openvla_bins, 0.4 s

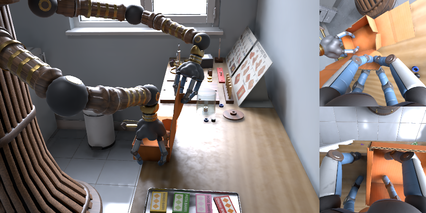R -35 209 1303, 2 90 44, 77 -30 57, 96, tips 0 -59 179, 58 1 179, 0 57 179, -59 0 179. L 104 -35 1438, -32 95 7, -29 -17 94, 7, tips 0 13 179, 11 1 179, -2 -13 179, -13 -1 179. Base. Camera 799, -3 -89 -45

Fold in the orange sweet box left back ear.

128 128 128 128 128 128 130 128 128 128 128 127 128 128 129 128 128 128 128 121 126 131 133 91 108 16 128 132 128 132 128 128 128 125 128 124 128 128 128 128 128
